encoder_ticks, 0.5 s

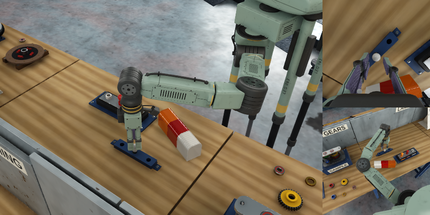R joints -44 100 83 85 -100 -98 -11, 791 8 916, 0 0 -100, -52 -85 0, 37. Torso joints 619. Base. Camera 1209 672 1744, -47 -59 -66, -78 62 1
1547,3191,2992,3013,911,934,1928,37,619,0,0,2048

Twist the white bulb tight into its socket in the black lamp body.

1541,3168,3017,3031,930,963,1922,37,619,0,0,2048
